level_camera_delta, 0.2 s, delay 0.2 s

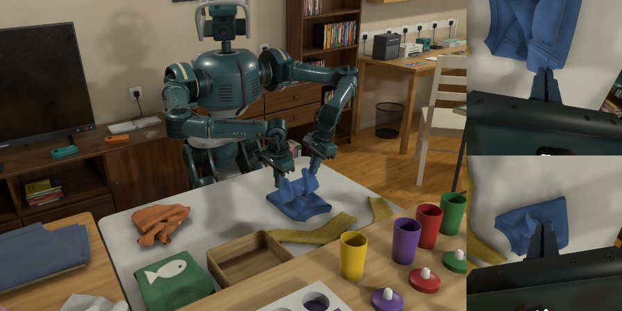R 117 633 1127, 5 97 23, -50 -17 85, 3. L 242 632 1199, -21 98 6, -45 -15 88, 2. Base. Camera 1496, -2 42 91, 100 6 0

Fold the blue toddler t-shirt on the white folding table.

R469462556497500499497 L470462556498500499498 B500500500
